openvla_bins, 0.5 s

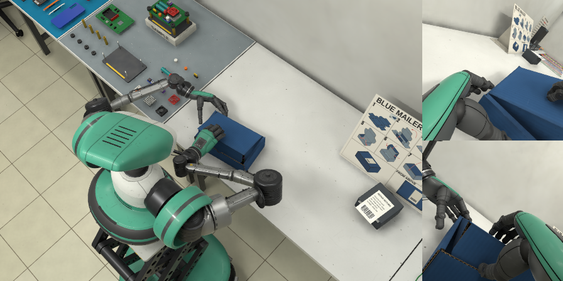R 4 -12 1825, 40 -2 92, 44 -87 -22, 53, tips 14 14 125, 21 81 125, 4 81 125, -12 80 122, -28 82 109. L 8 -96 1923, 32 95 -7, -95 31 -9, 93, tips 15 8 124, 21 -97 127, 4 -102 125, -12 -102 122, -28 -100 104. Base. Camera 1699, -7 -48 -87

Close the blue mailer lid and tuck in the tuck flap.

123 141 126 92 106 143 159 129 123 127 127 132 128 127 132 128 128 132 128 128 131 128 128 128 128 128 128 128 249 128 128 128 128 125 127 128 128 128 128 128 128 128 128 128 128 128 128
